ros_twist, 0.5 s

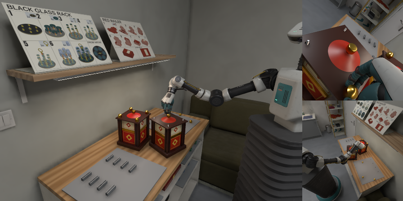R 593 -354 236, -1 0 -100, 60 80 0, 17, tips 14 31 124, 24 63 126, 6 64 125, -10 40 63, -21 39 57. Base. Camera 790 782 724, -5 -94 -33, -100 6 0

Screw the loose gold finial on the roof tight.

twist: {linear: {x: 0.000, y: 0.002, z: 0.000}, angular: {x: 0.00, y: 0.00, z: -1.90}}
gripper: {position: 0.002}
thumb: {thumb_x: 0.003, thumb_y: 0.000, thumb_z: 0.000}
index: {index_x: -0.002, index_y: -0.004, index_z: 0.000}
middle: {middle_x: 0.001, middle_y: -0.002, middle_z: 0.001}
ring: {ring_x: 0.000, ring_y: 0.002, ring_z: -0.009}
little: {little_x: -0.001, little_y: 0.001, little_z: -0.007}
cmd_vel: {linear: {x: 0.000, y: 0.000}, angular: {z: 0.000}}
